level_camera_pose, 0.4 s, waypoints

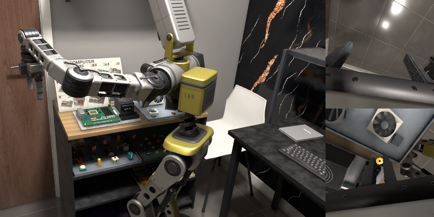R -48 717 1623, 0 100 0, 92 0 -38, 15. L -464 466 1108, 0 100 0, 61 0 -79, 110. Base. Camera 798, 3 41 91, 100 -7 0
R488679656500600500592500462015 L384616527500600500561500421110 B500500500

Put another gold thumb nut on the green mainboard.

R474679645500600501600500506010
